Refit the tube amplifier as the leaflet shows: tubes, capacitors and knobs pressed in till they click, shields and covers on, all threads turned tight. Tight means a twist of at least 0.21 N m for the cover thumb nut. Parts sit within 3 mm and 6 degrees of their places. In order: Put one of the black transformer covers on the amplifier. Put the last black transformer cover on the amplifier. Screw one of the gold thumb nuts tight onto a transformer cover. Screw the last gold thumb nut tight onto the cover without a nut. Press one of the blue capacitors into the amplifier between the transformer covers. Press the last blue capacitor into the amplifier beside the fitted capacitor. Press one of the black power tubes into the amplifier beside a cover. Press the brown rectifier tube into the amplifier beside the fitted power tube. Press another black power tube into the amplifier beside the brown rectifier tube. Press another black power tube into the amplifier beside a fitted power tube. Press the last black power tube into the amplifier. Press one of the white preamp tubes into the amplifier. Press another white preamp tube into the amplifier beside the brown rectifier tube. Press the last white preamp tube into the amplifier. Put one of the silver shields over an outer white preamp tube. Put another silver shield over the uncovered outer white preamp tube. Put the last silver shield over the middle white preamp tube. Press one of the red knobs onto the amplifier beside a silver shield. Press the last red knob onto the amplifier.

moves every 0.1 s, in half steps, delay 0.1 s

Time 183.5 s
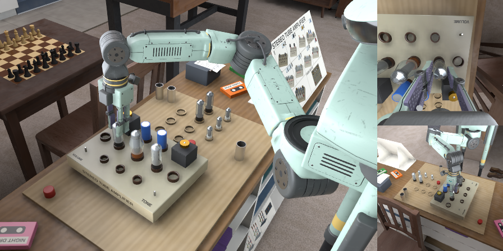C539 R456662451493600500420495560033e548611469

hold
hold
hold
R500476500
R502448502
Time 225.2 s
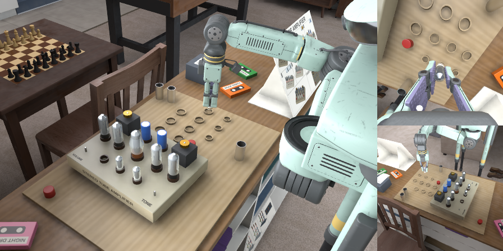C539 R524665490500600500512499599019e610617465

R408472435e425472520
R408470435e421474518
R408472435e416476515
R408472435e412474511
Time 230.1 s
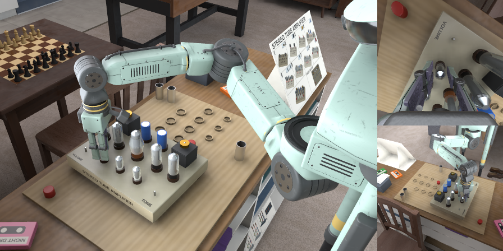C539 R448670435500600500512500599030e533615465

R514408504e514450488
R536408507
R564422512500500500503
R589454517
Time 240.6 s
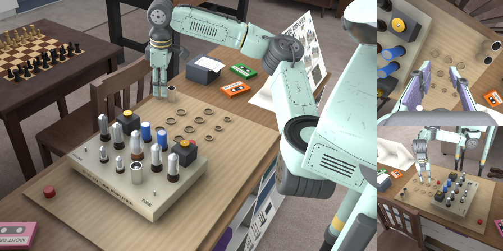C539 R486655492500600499512501599040e572615473

R517520610
R517522612
R515528608e458514501
R513548590e466520501
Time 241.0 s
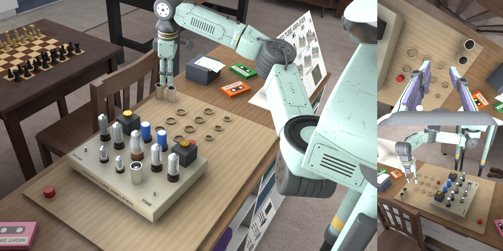C539 R491659518500600499512501599040e567619474

R508566568
R503568540
R501556518
R498530502
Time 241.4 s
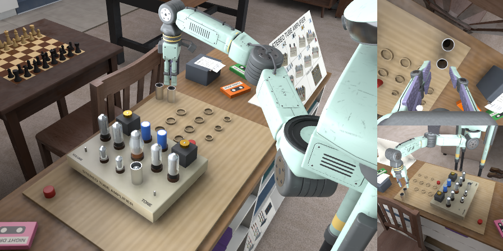C539 R493669532500600499512501599040e560624475

R498512500
hold
hold
R498522498
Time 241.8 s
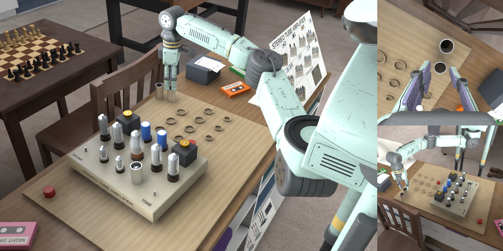C539 R493675533500600500512500599040e561626475

R498544498
R500558498
R500550500500500500480e504520504
R500534500e504512502
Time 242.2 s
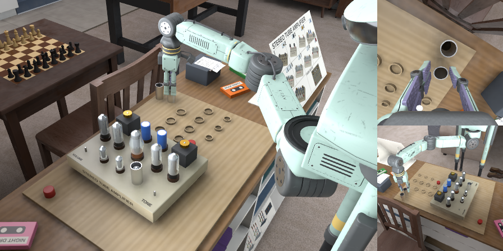C539 R492682533500600500512500599040e562630476

Re502502500
R500502500
hold
hold
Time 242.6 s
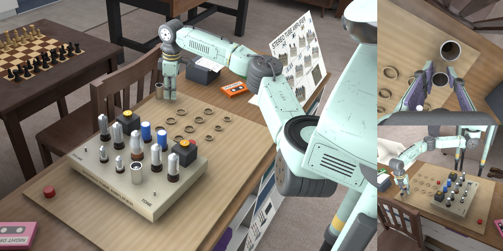C539 R492686533500600500512500599030e563631476

R500478500
R498452496
R491422482
R485412464
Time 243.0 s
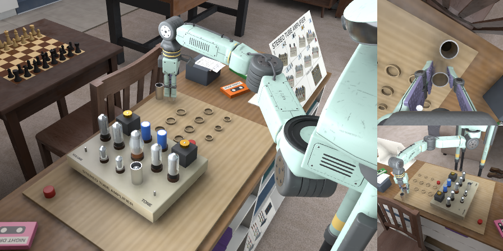C539 R492682533500600500512500599029e562629476

R474422443e502456494
R464438423e504462494
R457454407e506470494
R455462401e498478496
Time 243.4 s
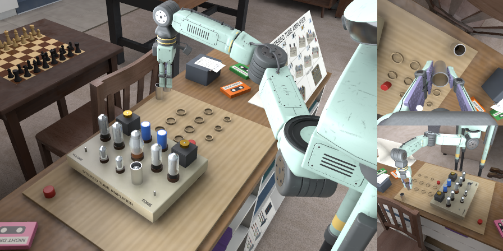C539 R488666522500600501512499599029e563621475

R455468401e490482496
R455468403e486482494
R453470403e480482493
R453468399e474482493
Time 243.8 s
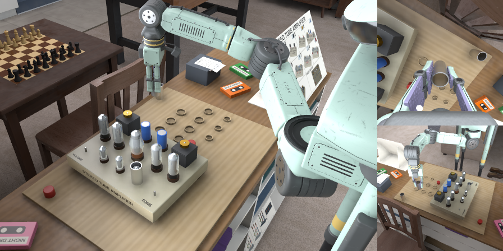C539 R480660505500600501512499599029e562617474

R455468399e470480491
R455466401e466478489
R455468403e460476485
R453468403e457478483
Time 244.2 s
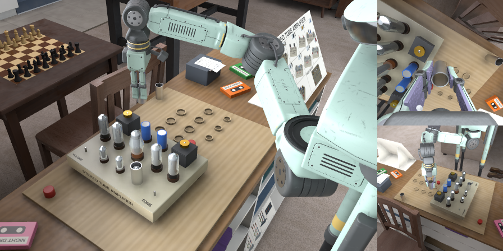C539 R469652482500600501512499599029e557613472

R453468403e453478481
R455466403e451476479
R455468401e447476476
R455472401e445480474
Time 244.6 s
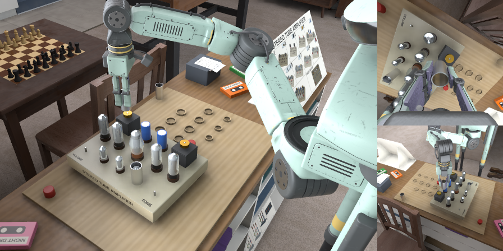C539 R460645462500600500512500599029e547608468

R455486403e445486474
R457504405e447494476
R466540425e460512487
R474568449e474528499
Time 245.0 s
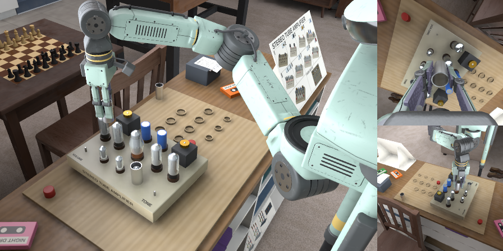C539 R451642442500600500512499599029e536604462

R487570476e490532508
R496554492e496524508
R500530498
hold
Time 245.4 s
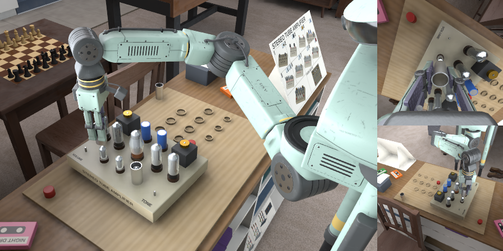C539 R448655435500600500512500599029e532610463

hold
hold
R500508502
R498518502
R498532502
